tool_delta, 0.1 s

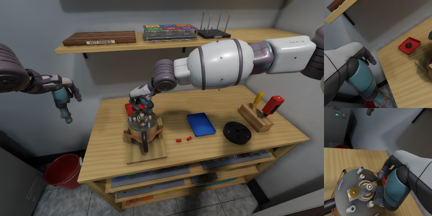R -100 427 451, -2 100 2, -82 -2 57, 6, tips 20 38 133, 27 75 136, 9 55 81. L -357 337 377, 0 100 0, 18 0 -98, 72, tips 22 5 153, 21 -120 154, 8 -54 93. Base. Head -10 42. Camera 617, 0 67 74, 100 0 0

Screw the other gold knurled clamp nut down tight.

R499501500499501473505t500496500i499505500m500500500 L501499500500500500499t500500500m500500500 B500500500 E499500
